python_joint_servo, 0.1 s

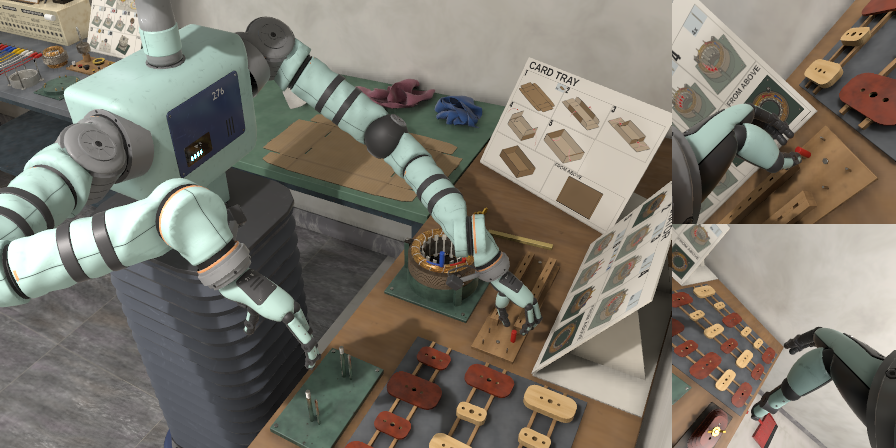R joints 51 88 -35 120 98 -86 74, 457 -325 1166, 0 0 -100, 100 0 0, 81, tips 13 -10 103, 18 89 104, 3 90 105. L joints 54 20 -53 50 39 -53 63, 638 132 853, 6 0 -100, -100 1 -6, 21, tips 12 -23 105, 20 -56 106, 5 -56 105. Torso joints 344. Base. Camera 835 -728 1765, -45 65 -61, 85 52 -7
right.servo_j([0.898, 1.541, -0.605, 2.097, 1.707, -1.501, 1.286])
right.gripper.move(0.081)
right.move_thumb(0.013, -0.010, 0.103)
right.move_index(0.018, 0.089, 0.104)
right.move_middle(0.003, 0.090, 0.105)
left.servo_j([0.946, 0.356, -0.928, 0.876, 0.680, -0.932, 1.096])
left.gripper.move(0.021)
left.move_thumb(0.012, -0.023, 0.105)
left.move_index(0.020, -0.056, 0.106)
left.move_middle(0.005, -0.056, 0.105)
torso.move(0.344)
base.move(0.000, 0.000, 0.000)

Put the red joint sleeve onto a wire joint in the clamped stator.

right.servo_j([0.898, 1.541, -0.605, 2.096, 1.707, -1.501, 1.285])
left.servo_j([0.943, 0.350, -0.931, 0.862, 0.671, -0.918, 1.094])
left.gripper.move(0.018)
left.move_thumb(0.012, -0.026, 0.105)
left.move_index(0.020, -0.053, 0.106)
left.move_middle(0.005, -0.054, 0.105)
